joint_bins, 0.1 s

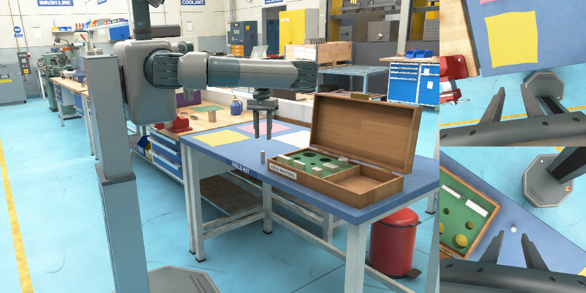R joints 85 25 -95 113 83 -85 54, 518 -58 129, 0 0 -100, -56 83 0, 45. L joints 100 89 -91 137 -83 96 -123, 360 441 247, 0 0 -100, 15 -99 0, 41. Torso joints 799. Base. Camera -264 -1387 566, 38 88 -30, 91 -41 -5

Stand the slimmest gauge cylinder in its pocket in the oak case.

127 128 127 128 127 128 128 90 128 128 128 128 128 128 128 81 128 128 128 128
